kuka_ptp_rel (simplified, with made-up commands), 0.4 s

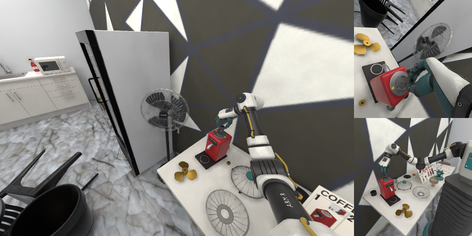R joints 47 37 77 57 -97 -53, 569 -433 274, 13 -11 -98, 64 77 0, 18, tips 16 28 124, 24 60 125, 6 61 126, -10 43 56, -22 42 50. Torso joints 404. Base. Camera 83 -27 725, 80 -20 -57, -24 -97 0

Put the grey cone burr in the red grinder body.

PTP_REL {A1 -0.51, A2 -0.46, A3 -1.51, A4 -0.73, A5 1.53, A6 -0.97}
GRIP(3.2)
